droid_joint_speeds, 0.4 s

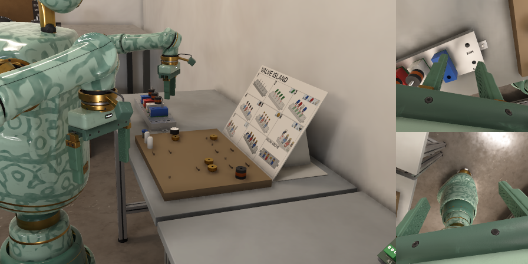R joints 142 85 -110 138 -117 127 -141, 311 -340 182, 0 0 -100, -50 -86 0, 110. L joints 121 99 -104 118 132 -122 48, 340 488 112, 0 1 -100, -24 -97 -1, 45. Torso joints 290. Base. Camera 531 -1057 520, -5 94 -34, 100 6 3

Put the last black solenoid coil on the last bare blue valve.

[0.00, 0.00, 0.00, 0.00, 0.00, 0.00, 0.00, 0.00, -0.22, -0.75, 0.00, 0.08, -0.14, 0.46, 0.32, 0.59, 0.000, 0.000, 0.000, 0.000]
